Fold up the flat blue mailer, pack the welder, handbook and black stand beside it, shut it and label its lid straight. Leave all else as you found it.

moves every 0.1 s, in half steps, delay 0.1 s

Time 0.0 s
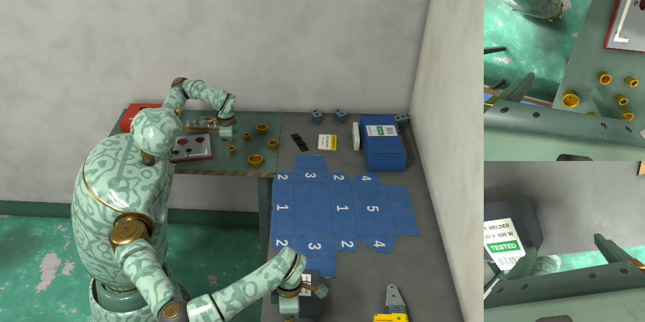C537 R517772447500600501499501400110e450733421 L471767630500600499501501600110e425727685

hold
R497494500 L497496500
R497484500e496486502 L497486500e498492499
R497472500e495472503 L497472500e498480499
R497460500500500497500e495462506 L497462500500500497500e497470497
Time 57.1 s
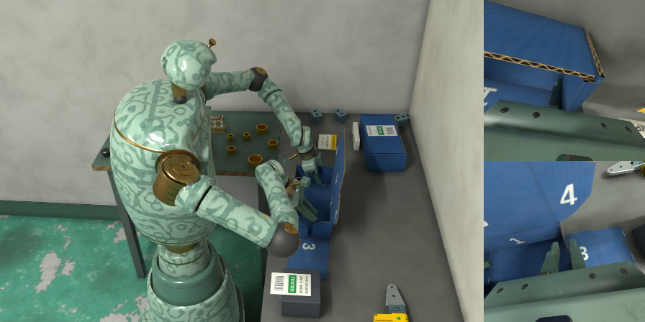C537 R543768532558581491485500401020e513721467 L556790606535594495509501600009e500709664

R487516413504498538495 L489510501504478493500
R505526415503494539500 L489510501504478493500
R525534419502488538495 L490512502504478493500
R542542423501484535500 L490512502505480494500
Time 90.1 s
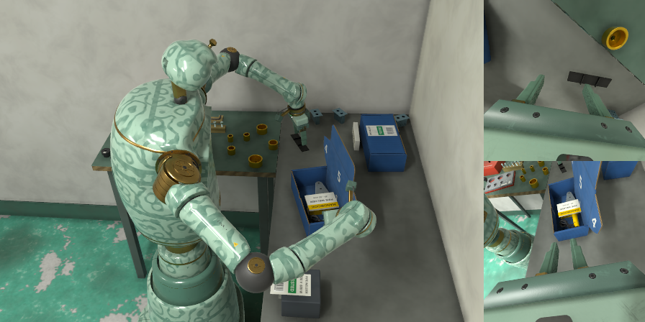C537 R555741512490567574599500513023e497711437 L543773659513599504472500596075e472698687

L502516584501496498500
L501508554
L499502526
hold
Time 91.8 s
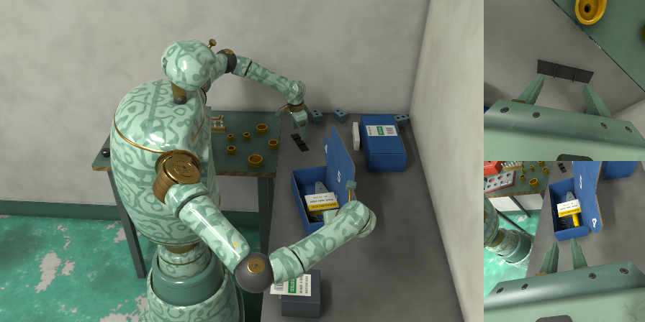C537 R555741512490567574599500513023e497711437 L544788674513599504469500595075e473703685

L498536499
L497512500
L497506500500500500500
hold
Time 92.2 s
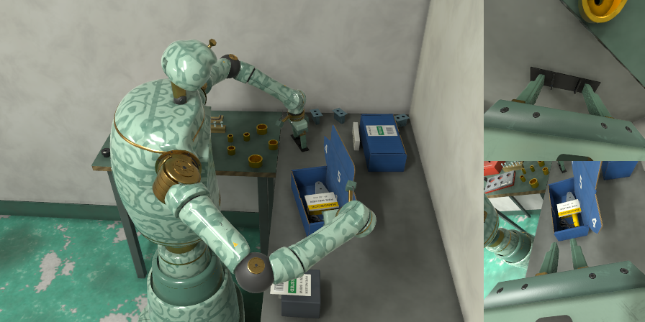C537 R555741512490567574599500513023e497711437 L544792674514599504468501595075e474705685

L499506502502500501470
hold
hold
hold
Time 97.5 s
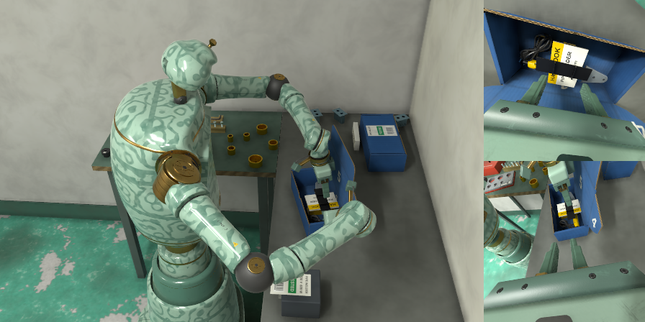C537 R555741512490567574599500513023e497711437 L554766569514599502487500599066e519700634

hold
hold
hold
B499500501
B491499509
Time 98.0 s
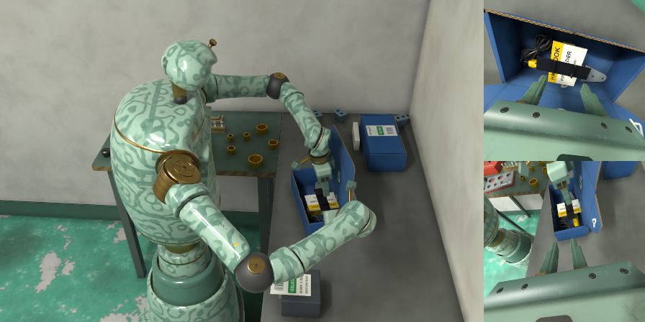C537 R555741512490567574599500513023e497711437 L554766569514599502487500599066e518700634

B480497520
B473496527
R492494501500500500500 B477497522
hold
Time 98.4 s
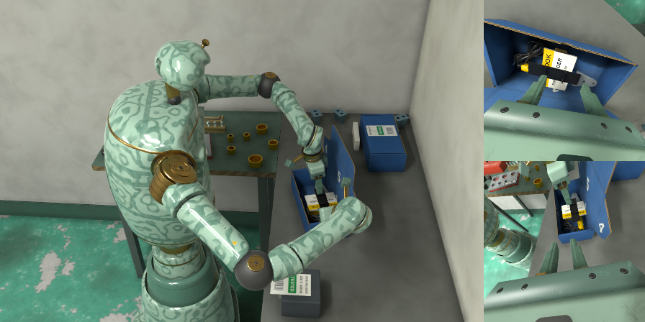C537 R548741518486567573598500519023e495711440 L543765575514599503481500598066e504700638

hold
hold
hold
hold
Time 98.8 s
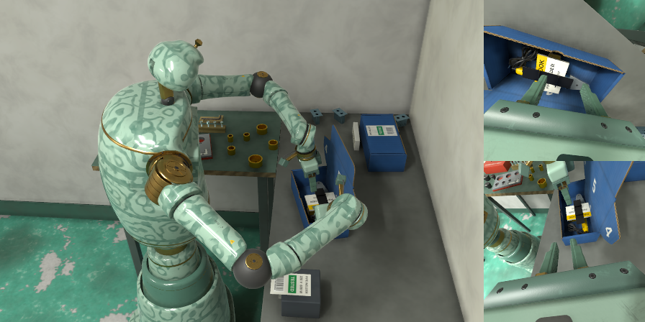C537 R549741518485567573598501519023e495711440 L544766576514599503481500598066e504700638

hold
hold
hold
hold
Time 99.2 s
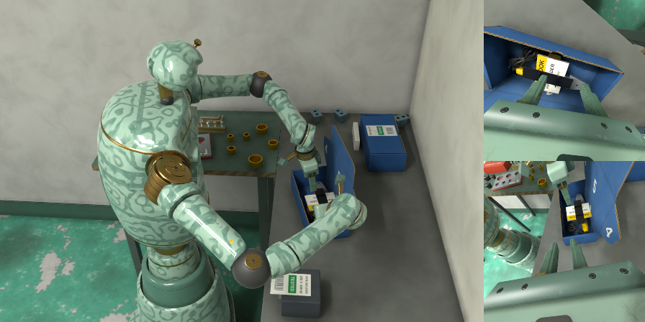C537 R548741518485567573598501519023e495711440 L543766576514599503481500598066e504700638

R527506502500502500503 L497490516498510499460
R560518507500504500500 L497484534498522499500
R587526511498506499500 L498478551497532497500
R600528515500508497500 L498474558497538497500
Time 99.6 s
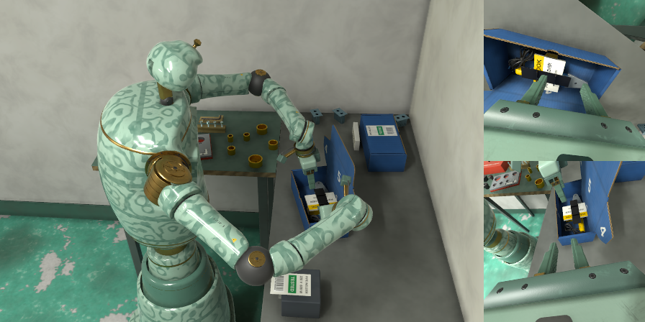C537 R556744519486566573598501518026e501712447 L543764580515599501491501600066e501700645

R596526511500508497500 L498470561498540496500
R577520508498508499500 L496470560498538496500
R546512505 L496470560497540497500
L495472561497540497500
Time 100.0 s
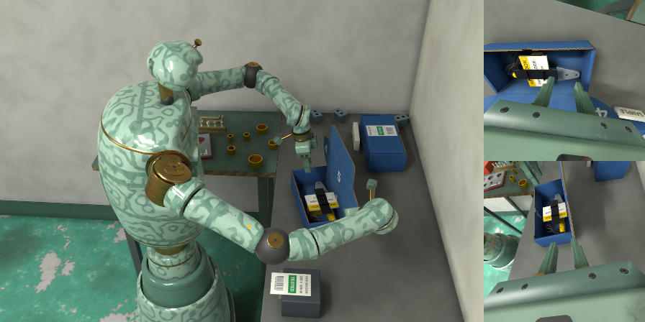C537 R574749521490567574599501513026e510712462 L543757594518598493523503597026e493699659

L493472560497540497500
L493470560495540496500
L496470560495540496500
L496472560498540496500
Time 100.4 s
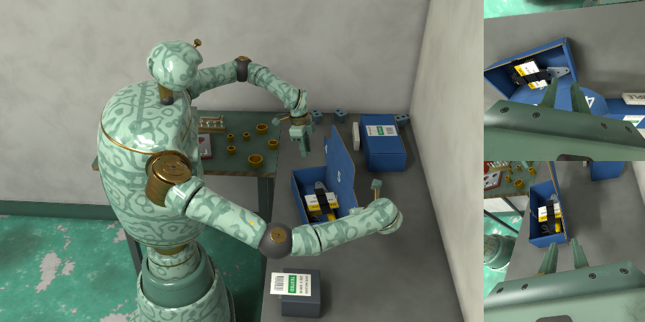C537 R575749521491567574599500513026e510712462 L542751605518597485547505588026e484698670

R500498500 L495472559498540496500
L493470560497540497500
L493470560497540497500
L499472557497540497500
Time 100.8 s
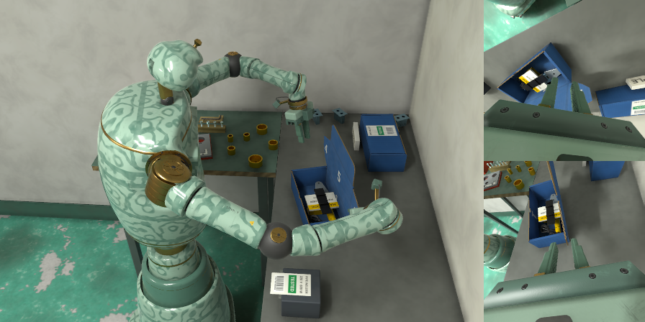C537 R575749521491567574599500513026e510712462 L542745618516596478570505571026e476697676

L510478540497538495500
L525484524497540495500
L541490501498540496500
L554494483498540496500
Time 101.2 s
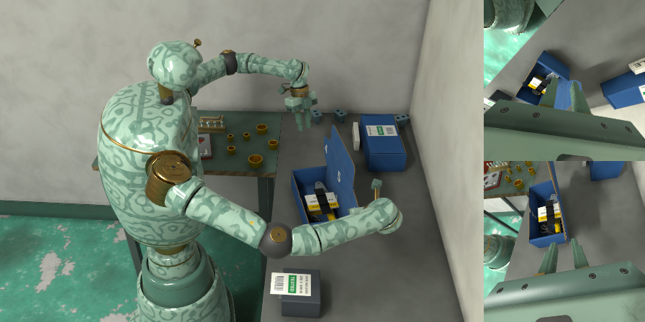C537 R575749521491567574599500513026e510712462 L545741626512595472588503548026e477697675

L560498475498540496500
L559498474497538495500
L554498477498534496500
L542498481498526496500
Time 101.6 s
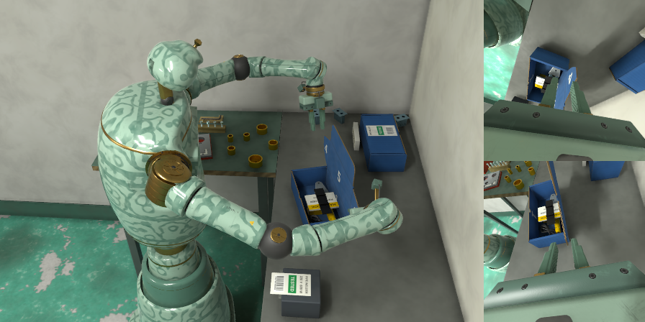C537 R575749521491567574599500512026e510712462 L559741620505594467598501519026e489699664

L525498490500516497500
L508500497
hold
hold
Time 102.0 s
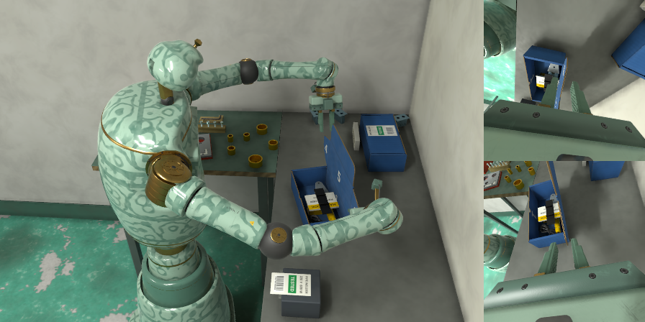C537 R575749521491567574599500513026e510712462 L562741619504594466599500512026e492698660

R497514516501500498494 L497520492500498497494
R496528533500498497500 L496540483
R493534542500498497494 L496548483
R496528536 L499540486
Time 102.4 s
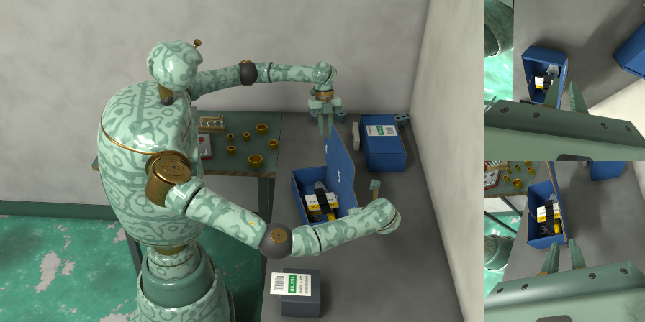C537 R574753525491567574599499513018e510715464 L562746617505594466599499513020e491702660

R496518520 L499524489
L500508494
hold
R500498500500500500494 L499500502500498500494
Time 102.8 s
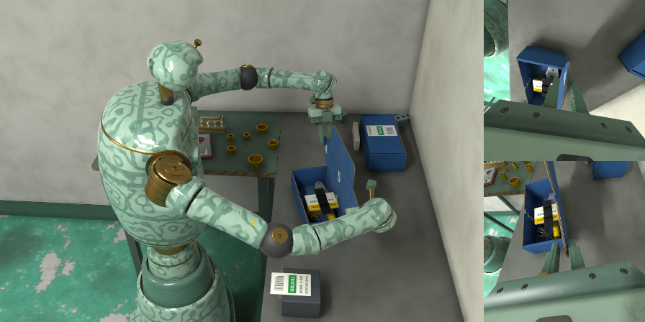C537 R574756529491567574599499513018e510716466 L562751615505594466599499513020e491704660

hold
R500498500500500500496 L499498502501500498495
L498498499
R498498499500500500497 L498498499500500500497
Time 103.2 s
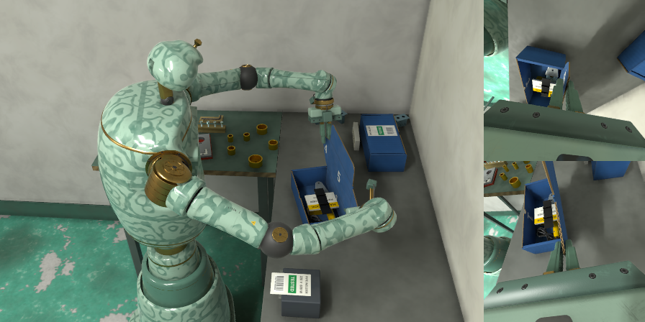C537 R574756529491567574599499513007e510716466 L562751615506594466599498513008e491704660

hold
L500498500500500500497
hold
R498498499500500500497
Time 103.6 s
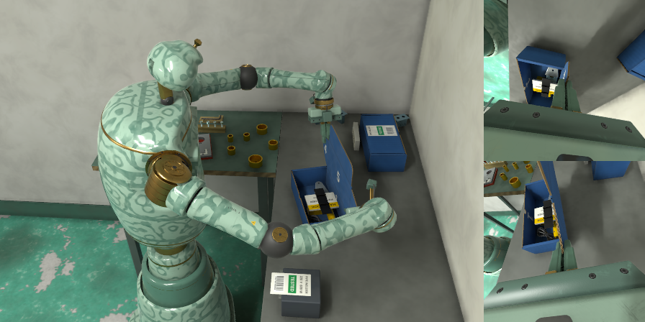C537 R574756529491567574599499513002e510716466 L562751615506594466599499513002e491704660

L498498499500500500504
hold
R499498502500500500504
hold
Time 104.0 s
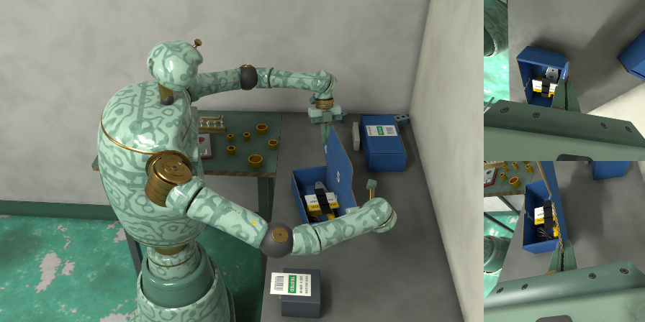C537 R574756529491567574599499513002e510716466 L562751615505594466599499513002e491704660

hold
hold
R492500501501516498500 L493500499498484499500
R484500500501532498500e463512432 L487500497500468497500
R477500499501538498500 L481500494500460497500
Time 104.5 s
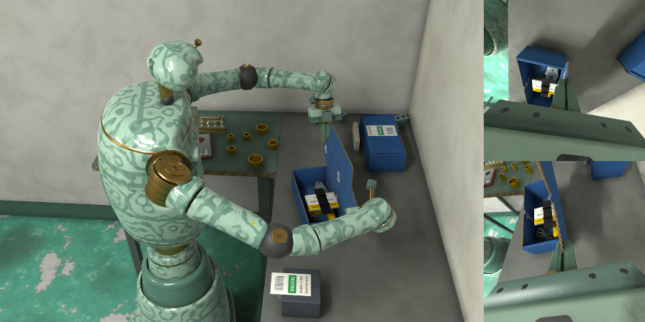C537 R573756529500567574600498502002e506717459 L561751615510594467597498524002e489704662

R477500499501540498500 L482500493498460499500
R479500503501538498500 L484500494498460499500
R480502504500538500500 L485500493498460499500
R479502506502540501500 L485500493498460499500
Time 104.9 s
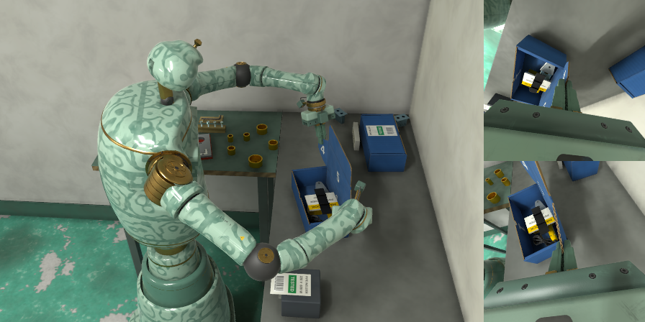C537 R570756529519566572597497477002e498718447 L558751614519594470588497548002e485704668

R479502506500540500500 L487500491498460499500
R481502507500538500500 L488500490500460497500
R482502509500538500500 L489500488500460497500
R484502510500538500500 L489500488498462499500
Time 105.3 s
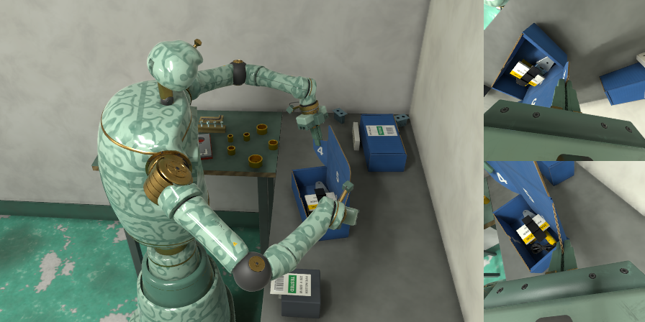C537 R566756530540565565586496450002e493718442 L555751612528593476570497571002e482704670

R484502513502538501500 L489500488498462499500
R486502514502538501500 L490500487500462497500
R487502515500536500500 L492500485500460497500
R489502517500536500500 L493498484500460497500
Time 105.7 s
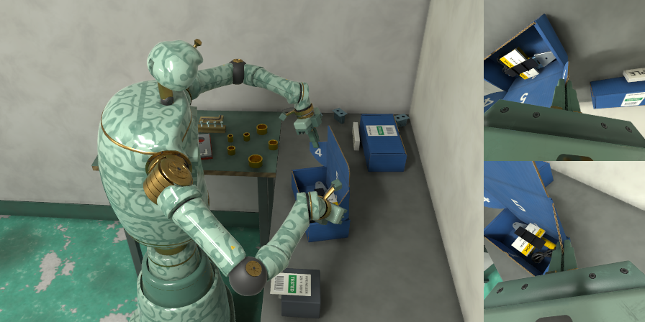C537 R563756532558564551568497427002e492723444 L553751610535592484547497588002e483703669

R490500518502538501500 L495498485498462499500
R491500516502538501500 L496498483498464499500
R491500516503536500500 L499498483500462497500
R493500518501536498500 L500498482500462497500
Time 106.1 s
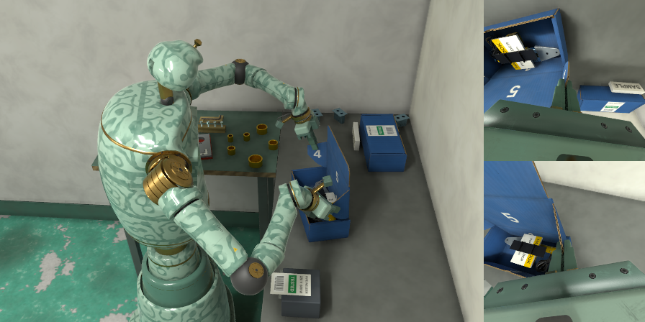C537 R560756536571563531541499409002e493732452 L551751606538592495516499599002e486702666

R494500519502536501500 L500498482500464497500
R496498520502536501500 L501498483498464499500
R494500519501534498500 L500498484500466497500
R491506513502522488500 L492504488502478486500
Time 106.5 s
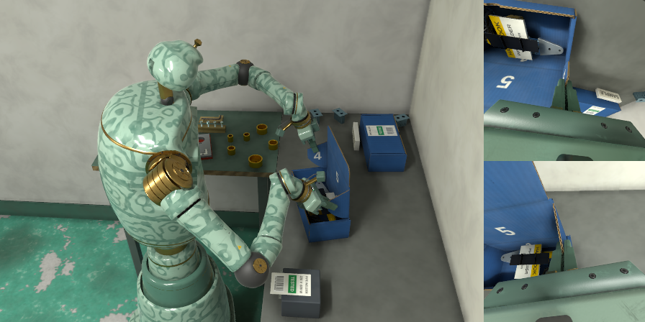C537 R559756539577563511514500401002e494741467 L551751603539592504488501599002e491701662

R485512505504506477500 L484510491506494474500
R482516500503498471500 L478514492506502468500
R482516500502496470500 L477514493506502468500
R486518501502496470500 L478518495508502470500
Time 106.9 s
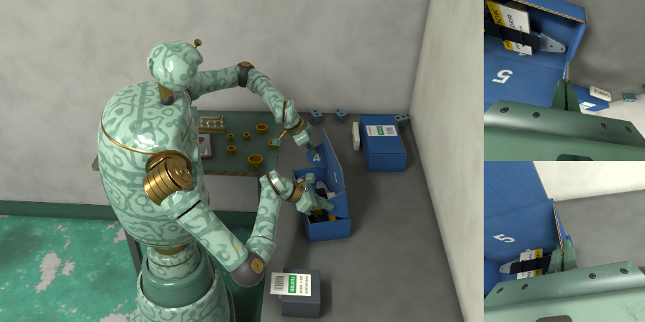C537 R557759539587549509510501401002e488745465 L548754602553584507484502599002e488705664

R486520501502498470500e480508483 L481520494509502468500
R486520501502496470500 L483522496509504468500
R489518501501494472500 L483520496509506471500e486530501
R493512502500494482500 L490514497507506482500
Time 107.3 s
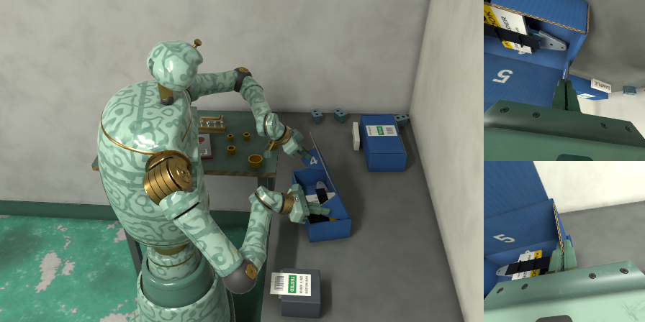C537 R554763539595528511511501401002e484747462 L544757602571570509485502599002e484712666

L495506496505504494500
hold
hold
L500500497503502500514
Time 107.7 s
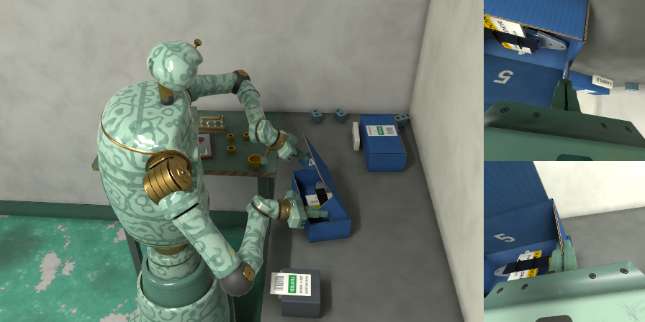C537 R554764538597523512512501401002e483747461 L543759602575566510486501599002e483712666

hold
hold
R500500500
L500498500
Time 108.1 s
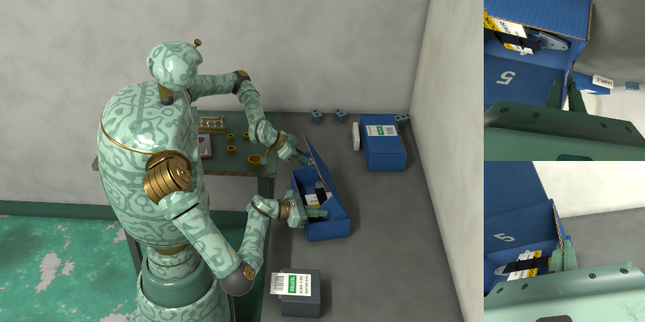C537 R554764539596523513514500401002e483747461 L543759601575566510487500599016e484712665

L484484497
L467470496
L457462495
L458460493502502501500
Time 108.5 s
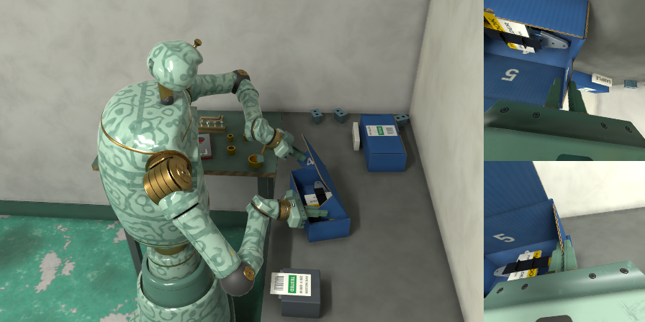C537 R554764539596523514514501401002e483747461 L538754601575566510487500599016e483712666

L470458492507512504500
L481458492515522510500e508462506
L489456491517528514500e508448509
L491454489518532516500
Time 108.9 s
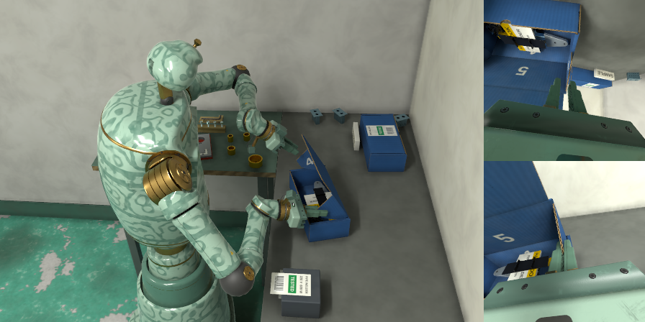C537 R554764539596523514514501401002e483746461 L533744599571570504504490599016e484705668

R500500497498502499500 L489452491518532516500
L488452490518532516500
L489454491518532516500
R500500500 L491454489518532516540
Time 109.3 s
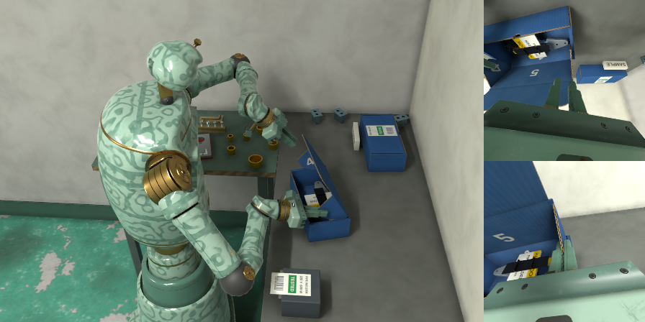C537 R554764539596523513514500401002e483746461 L530736597565576498526480594016e484695670

L499456489518532516540
L509464484517532514540
L518468479518532516511
L525472477518532516500
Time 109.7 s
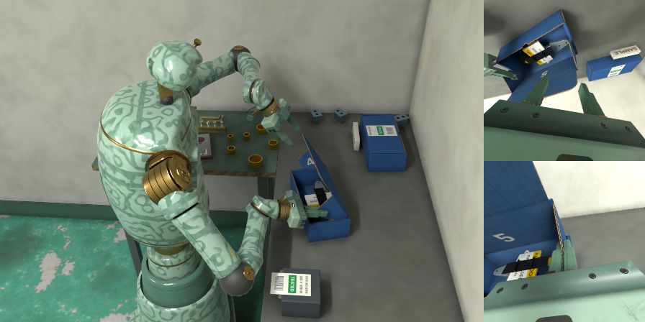C537 R554764539596523513514500401002e483747461 L532728594556583495549472582060e487688667

L531472476518534516500
L531474476518534516500
L531474476518532516500
L532478478518532513530
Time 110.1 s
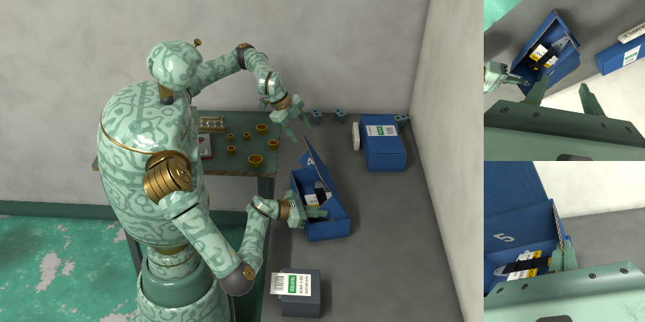C537 R554764539596523513514500401002e483747461 L539722588543590494573469561075e493683660

L538490477518532513500
L544502479518532516500
L549516479518532516500
L554524480518534513500
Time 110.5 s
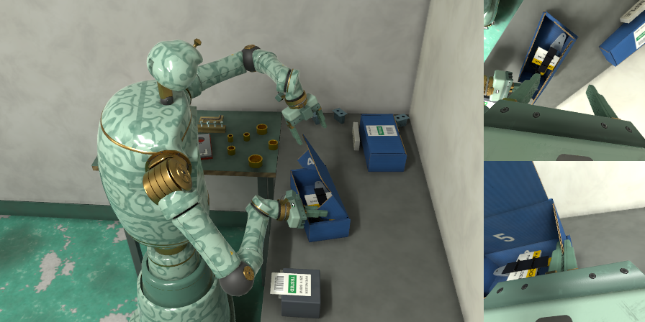C537 R554764539596523513514500401002e483747461 L547722584534594497586470541090e499683651

L554526480518532513500
L548526481517530514500
L533534483513524516500
L516546485508518515500
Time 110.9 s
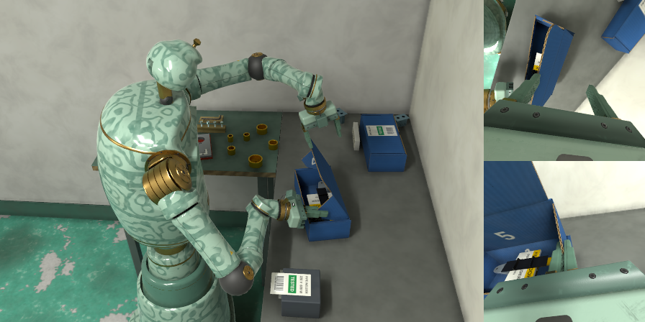C537 R554764538597522510511499401002e483747462 L556727580519598502597480515091e504685638

L495554488501508517500
L481562492497500521500
L480568493495494525500
L485570493494494526500
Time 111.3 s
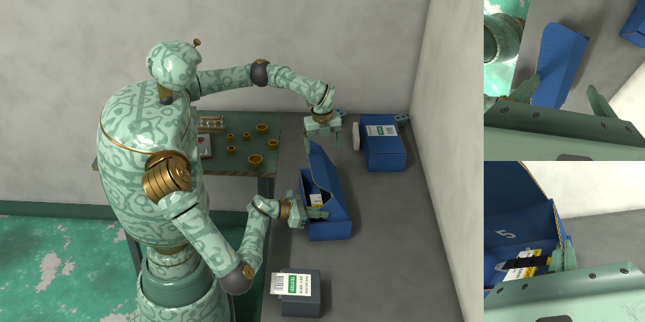C537 R554764538597522510510498401002e483747463 L552738579499600500599501511090e506689634

L491568495495494527500
L494562500495496530500
L499558502497496529500
R496498505503494500500 L503554503498498524500
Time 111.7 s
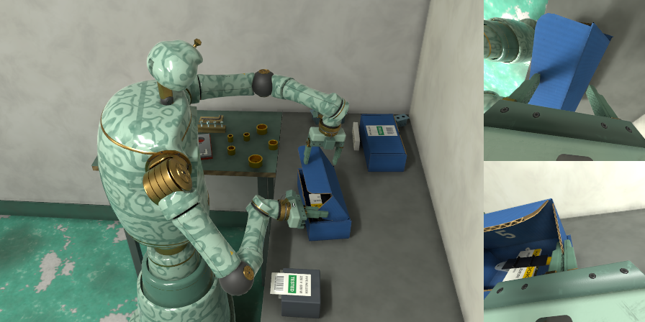C537 R554764538597522510511498401002e483747462 L551749578476597497596524512091e507695626

R495502503504496493500 L502550501498498514500
R492508503505496485500 L499544502499498507504
R492510503506496481500 L499536502500498503500
R493510502506494481500 L500530503502498501500
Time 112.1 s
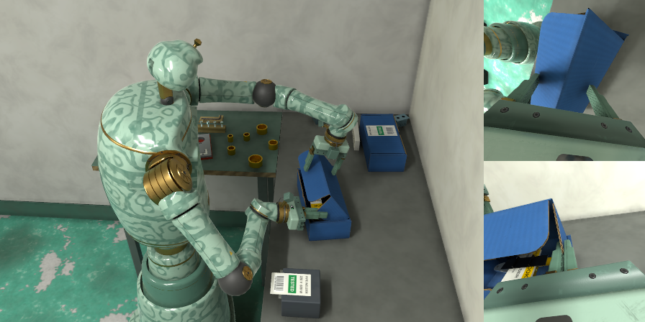C537 R553766539599512510511499401002e481749463 L551757578469595495594532512095e507700620

R493510502504494483500 L502526504
R493510502505494485500 L502522504
R493506502503494490500
hold
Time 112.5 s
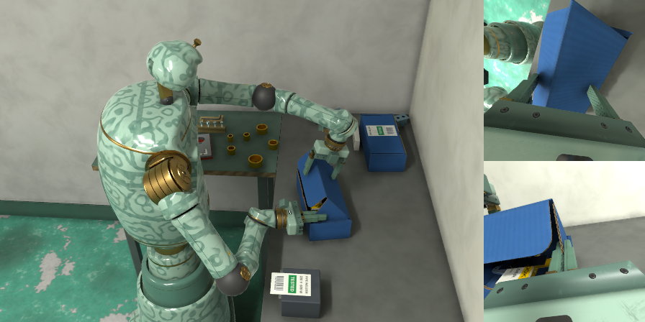C537 R553768539599504511511499401002e480750464 L551760578469595496594531512095e507702619

hold
hold
L502502504499506504500
L505498504499510507494
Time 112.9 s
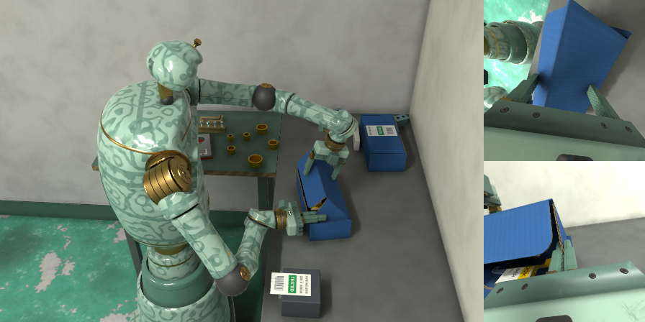C537 R553768539599504511511499401002e480750464 L551760578468595495594533510095e507702618

L507500504502508504500
L507504504503504497494
L509506505504500493500
L507506504501500493496
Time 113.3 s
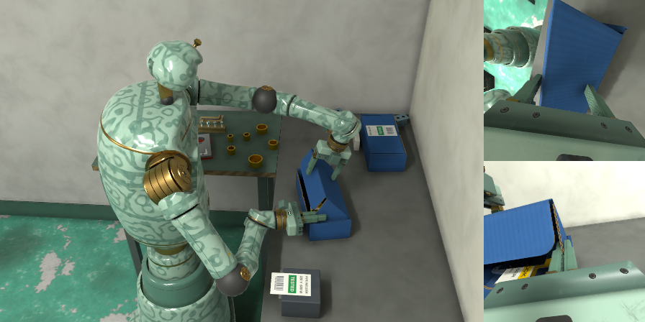C537 R553768539599504511511499401002e480750464 L553760578467594497594533507084e507702614

L505506504
hold
L502504504503498497500
hold
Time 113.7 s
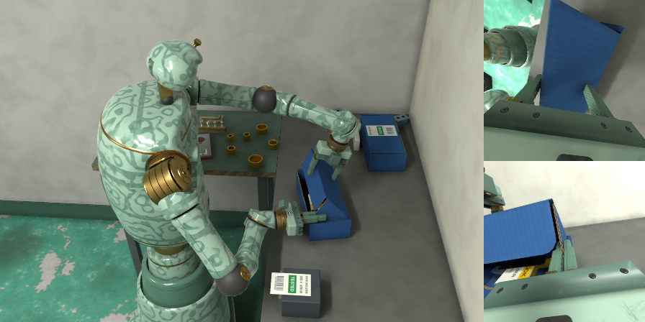C537 R553768539599504511511499401002e480750464 L553761578468595497595532507080e507702614

hold
R494500500503496500512
R493500499
R473500498
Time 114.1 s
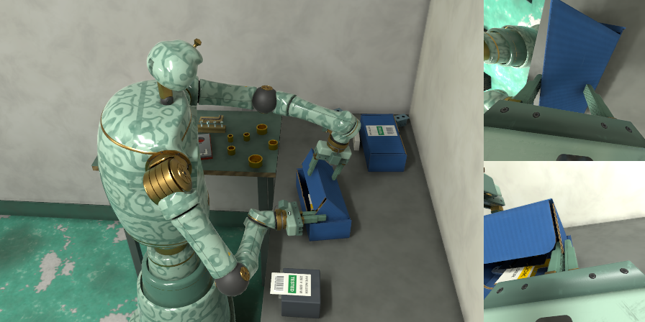C537 R552768538599504512512499401014e480750464 L553761578469595497595531507080e507702615

R454498495e484502481
R444498495 L499508502502500491500
R442498490 L496514502503500481500
R434496478 L492520503504500474500
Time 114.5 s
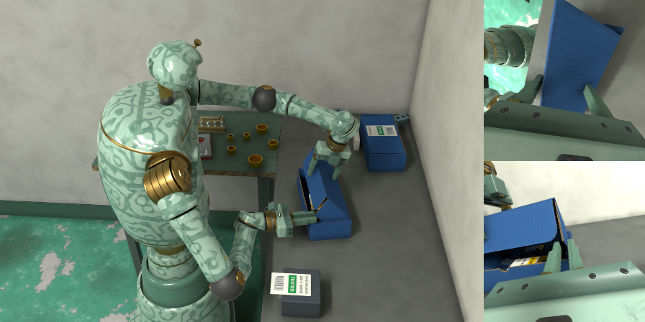C537 R540767537599504513513500401014e475751460 L553762578477597498597523507080e507703619

R432492460 L487526502503500469500
R456486428e472470431 L487528502504500467500
R484478405e483444412 L489528501504500467500
R500474392e484428405 L492528501503500469500
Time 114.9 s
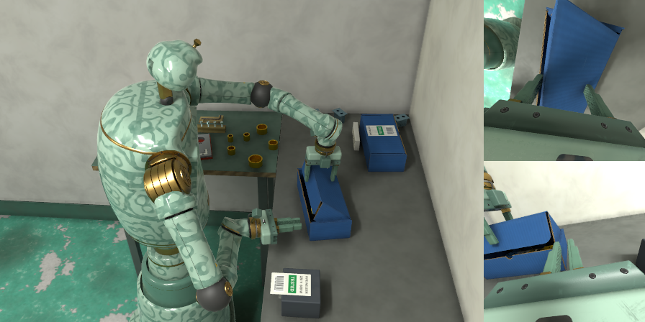C537 R532764521599504513513500401014e468746447 L551766578501600500600499507080e504706632

R503474398e480426415 L493526502502500473500
R502482433 L493524502503500479500
R501494474 L493520502502500486506
L486514501499500504500
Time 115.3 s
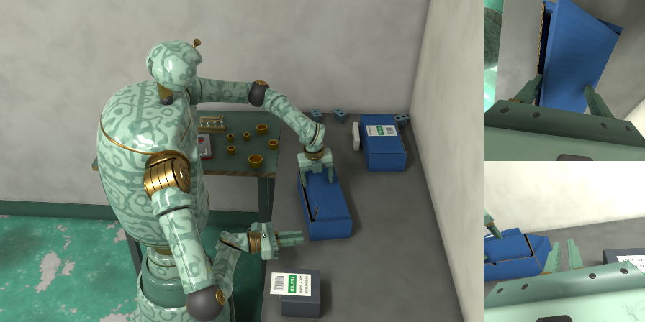C537 R532761510599504513513500401014e465735435 L550769578515599501599485507087e502709637

R502500501 L480508502497500521513
R500500500500500500500 L474510499499500526500
R500500500 L474514499499498520504
L479522500500498513500
